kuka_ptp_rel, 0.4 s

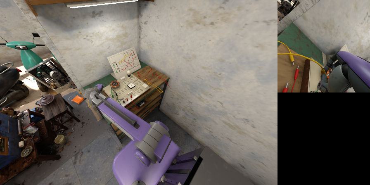R joints -10 85 59 -51 -57 47, 699 -18 984, 7 -41 -91, 89 -38 24, 0, tips 18 38 103, 19 59 104, 7 33 70, -8 28 64, -17 31 56. Torso joints 697. Base. Head -42 50. Camera 14 120 1673, 48 -43 -76, -67 -74 0

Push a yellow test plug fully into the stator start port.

PTP_REL {A1 14.13, A2 4.79, A3 -35.9, A4 36.87, A5 16.25, A6 -23.48}
SET_thumb({thumb_x 0.5, thumb_y 4.7, thumb_z -2.2})
SET_index({index_x 0.9, index_y -3.3, index_z -1.9})
